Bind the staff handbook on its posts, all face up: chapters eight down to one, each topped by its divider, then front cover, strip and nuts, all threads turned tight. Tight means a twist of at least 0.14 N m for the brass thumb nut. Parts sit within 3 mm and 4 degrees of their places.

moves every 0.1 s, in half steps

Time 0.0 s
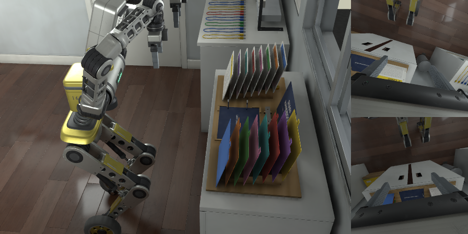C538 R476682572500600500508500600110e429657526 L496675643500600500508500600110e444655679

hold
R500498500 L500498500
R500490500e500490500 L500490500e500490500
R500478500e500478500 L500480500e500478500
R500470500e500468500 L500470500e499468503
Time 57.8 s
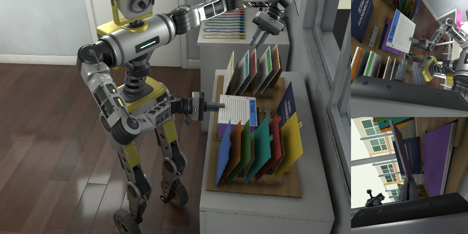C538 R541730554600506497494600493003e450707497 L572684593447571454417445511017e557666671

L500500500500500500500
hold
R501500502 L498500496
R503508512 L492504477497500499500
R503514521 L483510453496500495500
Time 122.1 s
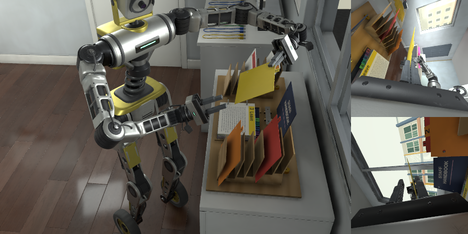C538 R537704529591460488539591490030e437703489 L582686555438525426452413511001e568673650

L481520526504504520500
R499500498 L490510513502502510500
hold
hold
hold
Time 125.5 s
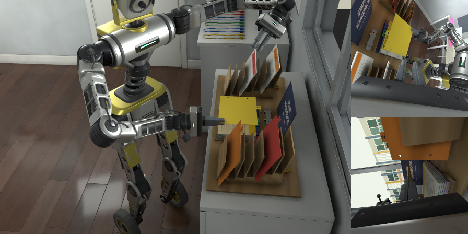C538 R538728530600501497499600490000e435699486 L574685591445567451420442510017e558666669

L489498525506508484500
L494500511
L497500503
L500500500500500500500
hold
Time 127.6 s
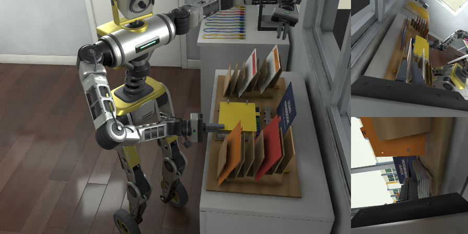C538 R539739534600501497499600491000e438706491 L608693626474555420404475513014e550667679

hold
L497512499501500508500
L496526500501500517500
L494538501502500523500
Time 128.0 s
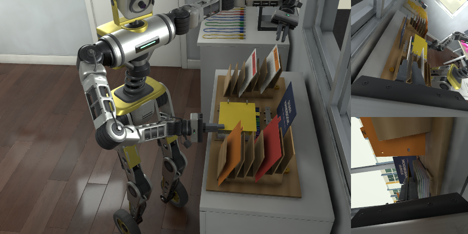C538 R539739534600501497499600491000e438706491 L607697626470553421407466513014e551667678

L490544502504500524500
L486544502504500518500
L486540502501500508500
L484536503
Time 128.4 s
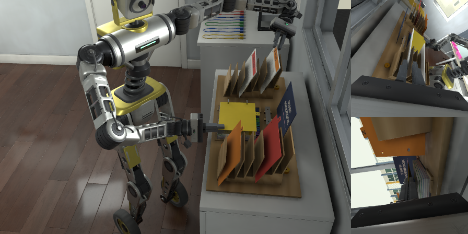C538 R539739534600501497499600491000e438706491 L604706626464551422411456512014e553668676

L486530502
L492518501
hold
hold
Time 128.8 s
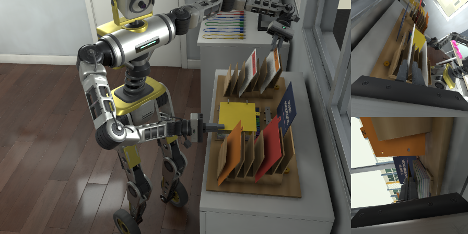C538 R539739534600501497499600491000e438706491 L602709627464551422411456512014e552668677

R500500500500500500513 L500500500500500500486
hold
hold
hold
R498500496 L498496501
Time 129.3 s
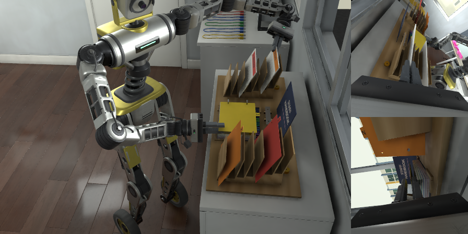C538 R539739534600501497499600491013e438706491 L603709627465551421411457512003e552668677

R496500480 L501476497499500494500
R491498465500500500517 L505450491498500486500
R484492459 L508426483497500479500
R478484464 L511412475496500476500e491500510
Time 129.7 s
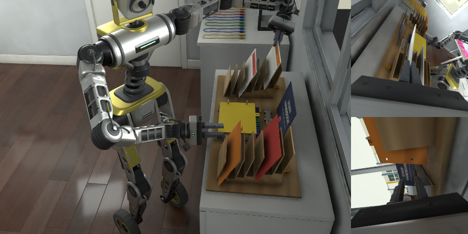C538 R537738528600500497499600491030e434703488 L604699625470554421407466513003e549666680

R469468479499500498500e469474479 L512414458495500483500e505506496
R466440497499502494500e472472482 L510418439497500493500
R484432507502504484500e486488493 L511424430
R506432508501504473500e506506504 L509430426
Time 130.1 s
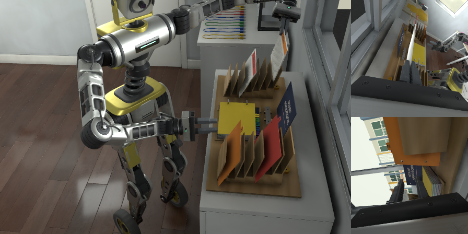C538 R531727525600495495505599491030e428699484 L606681613474555421404474513003e553667676

R518432512500506470500e520514511 L507434427499500503500
R520432511501506469500e525516513 L502444429501500506500
R517434510501506469500e528514514 L488468433502502514500
R516438511500506471500e528512514 L476496436502502523500
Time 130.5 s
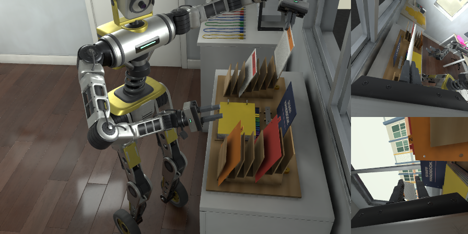C538 R535712528595472491528596491030e433702487 L606670597471554422406468513003e560665667

R513450510501504478500e525510513 L467518440504504529500
R508466508502502484500e517506510 L461528445506504534500
R503484503500502491500 L459532446505504537500
L458532444505504535500
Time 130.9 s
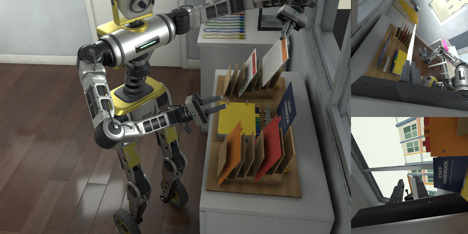C538 R537704529591460488539591491030e437703489 L598675584455548425417445514003e563666662

R499500498 L461532445506504534500
L461530445507504536500
L461528445507504536500
L461528445506504534500
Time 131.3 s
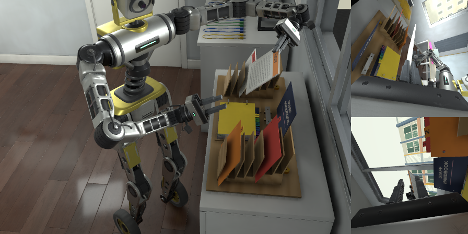C538 R537704529591460488539591490030e437703489 L588682572441538429436424513003e566669657

L462528444506504534500
L463528446506504534500
L472522457505502526500
L481514471504502518500
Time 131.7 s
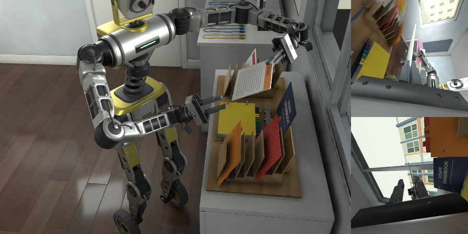C538 R537704529591460488539591490030e437703489 L581688560431526432457411510003e568673649

L490508487
L497502497499500503500
hold
hold
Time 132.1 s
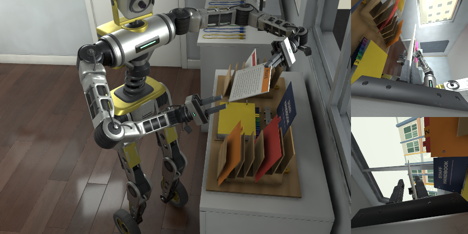C538 R537704529591460488539591490030e437703489 L579689559430523432460409510003e568673648

R523490497
R543482494
R549480496
R540482497
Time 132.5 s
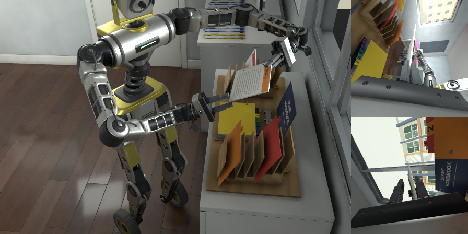C538 R544701528591460488540591490030e442702490 L579689559430523432460409510003e568673648

R523488498
hold
R500500500
R500500500500500500470
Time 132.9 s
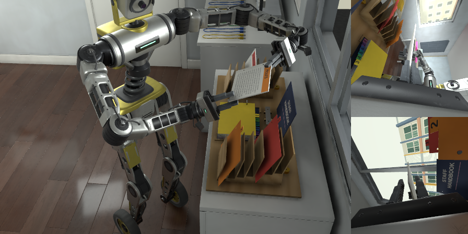C538 R547699528591460488540591490030e444701490 L579689559430523432460409510003e568673648

hold
hold
hold
L499500498500500500514
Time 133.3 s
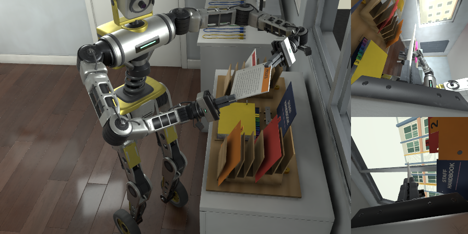C538 R547699528591459488540591490003e444701490 L579689559430523432460409510003e568673648

hold
hold
hold
R498502501 L503500503
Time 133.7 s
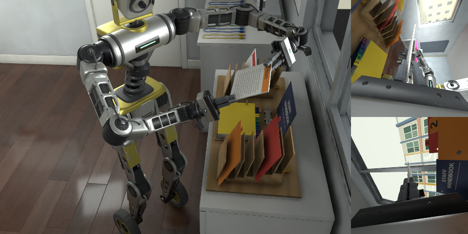C538 R547699528591460488539591490003e444701490 L579689558430523432460409510017e568673648

R488512503501500502500 L515496515
R478524505501498506500 L524490531
R476542504500496515500e480498489 L522488545503502492500
R481560502498496525500e479494487 L514488553503506483500
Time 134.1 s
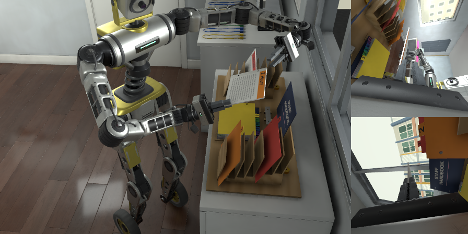C538 R543707529594468490531595491003e440702489 L584687566430527433457410509017e568673650

R484564503498494529500e480492489 L497492552505510476500
R484568503500494530500e480492489 L481496552508510473500
R483566501500494530500e483492490 L474498551510510469500
R486564502500494529500e488492492 L474496551510512467500
